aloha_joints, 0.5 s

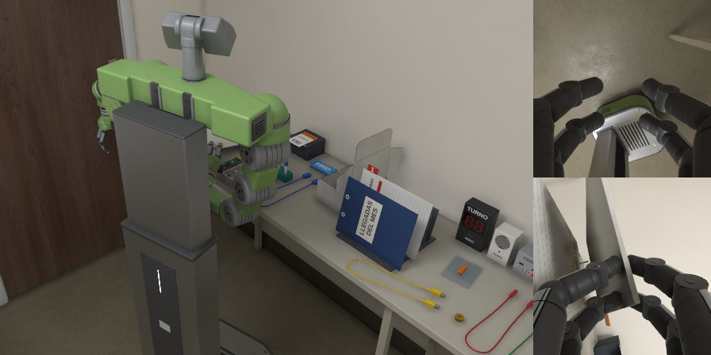R joints -64 18 3 57 -108 -52 143, 488 306 94, 87 44 20, -11 -21 97, 0, tips 18 -6 146, 18 9 146, -18 9 146, -18 -7 145. L joints 70 -7 85 32 56 -142 139, 234 622 106, 0 0 -100, 90 -44 0, 33, tips 18 25 147, 18 -25 147, -18 -25 147, -18 25 147. Torso joints 668. Base. Camera -986 -889 1198, 70 45 -55, 55 -83 2
[1.223, -0.130, 1.491, 0.562, 0.971, -2.484, 2.433, 0.27, 0.018, 0.025, 0.147, 0.018, -0.025, 0.147, -0.018, -0.025, 0.147, -0.018, 0.025, 0.147, -1.123, 0.310, 0.046, 0.989, -1.884, -0.905, 2.504, 0.00, 0.018, -0.006, 0.146, 0.018, 0.009, 0.146, -0.018, 0.009, 0.146, -0.018, -0.007, 0.145, 0.668, 0.000, 0.000, 0.000]

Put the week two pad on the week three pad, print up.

[1.223, -0.131, 1.492, 0.562, 0.971, -2.484, 2.433, 0.27, 0.018, 0.025, 0.147, 0.018, -0.025, 0.147, -0.018, -0.025, 0.147, -0.018, 0.025, 0.147, -1.122, 0.345, 0.013, 0.939, -1.925, -0.942, 2.579, 0.00, 0.018, 0.012, 0.137, 0.018, -0.031, 0.113, -0.018, -0.031, 0.113, -0.018, 0.025, 0.127, 0.668, 0.000, 0.000, 0.000]
